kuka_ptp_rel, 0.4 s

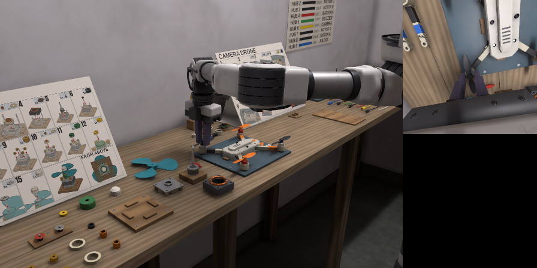R joints -66 95 96 98 86 84 58, 741 153 53, 0 0 -100, -100 0 0, 20. Torso joints 607. Base. Camera -33 947 504, 65 -67 -36, -71 -70 0

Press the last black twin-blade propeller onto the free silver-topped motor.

PTP_REL {A1 -0.20, A2 1.87, A3 -2.04, A4 0.00, A5 -2.17, A6 1.75, A7 0.21}
GRIP(60.5)
